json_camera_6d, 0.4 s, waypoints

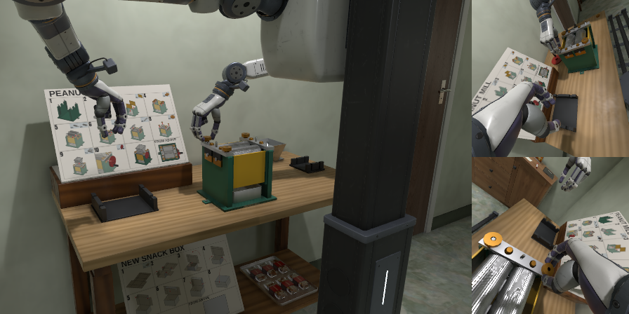R -94 -66 1241, -2 95 31, -88 13 -45, 21, tips 14 28 124, 23 65 125, 6 64 125, -11 43 56, -22 42 51. L -324 -69 994, -1 96 28, -38 25 -89, 33, tips 15 -23 125, 24 -71 125, 6 -71 125, -10 -40 66, -21 -39 59. Base. Camera 1261, 1 -96 -28
{"right": {"position": [-0.094, -0.066, 1.241], "rotation": [0.469, 0.278, -0.839, -0.883, 0.130, -0.450], "gripper": 0.021, "thumb": [0.014, 0.028, 0.124], "index": [0.023, 0.065, 0.125], "middle": [0.006, 0.064, 0.125], "ring": [-0.011, 0.043, 0.056], "little": [-0.022, 0.042, 0.051]}, "left": {"position": [-0.324, -0.069, 0.994], "rotation": [0.924, 0.117, -0.365, -0.383, 0.251, -0.889], "gripper": 0.033, "thumb": [0.015, -0.023, 0.125], "index": [0.024, -0.071, 0.125], "middle": [0.006, -0.071, 0.125], "ring": [-0.010, -0.040, 0.066], "little": [-0.021, -0.039, 0.059]}, "base": [0.000, 0.000, 0.000]}

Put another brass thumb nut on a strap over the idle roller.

{"right": {"position": [-0.094, -0.066, 1.241], "rotation": [-0.093, 0.300, -0.949, -0.996, -0.026, 0.089], "gripper": 0.006, "thumb": [0.015, 0.043, 0.119], "index": [0.023, 0.060, 0.124], "middle": [0.006, 0.056, 0.122], "ring": [-0.010, 0.043, 0.056], "little": [-0.022, 0.042, 0.051]}, "left": {"position": [-0.323, -0.069, 0.994], "rotation": [0.922, 0.118, -0.370, -0.388, 0.250, -0.887], "gripper": 0.033, "thumb": [0.015, -0.023, 0.125], "index": [0.024, -0.072, 0.125], "middle": [0.006, -0.071, 0.125], "ring": [-0.010, -0.040, 0.066], "little": [-0.021, -0.039, 0.059]}, "base": [0.000, 0.000, 0.000]}
